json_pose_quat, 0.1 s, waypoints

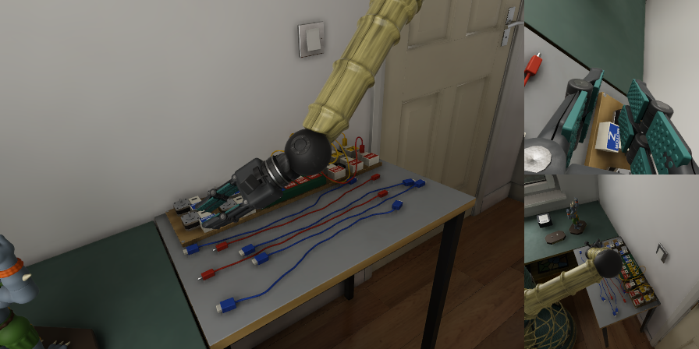R 699 209 823, 48 72 -49, 80 -13 59, 29. Base. Camera 182 390 1174, 76 -46 -46, -56 -82 -11
{"arm": {"position": [0.699, 0.209, 0.823], "rotation": [0.059, -0.560, -0.658, -0.500], "gripper": 0.029}, "base": [0.000, 0.000, 0.000]}

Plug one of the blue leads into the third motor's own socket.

{"arm": {"position": [0.709, 0.230, 0.807], "rotation": [0.146, -0.603, -0.591, -0.516]}}
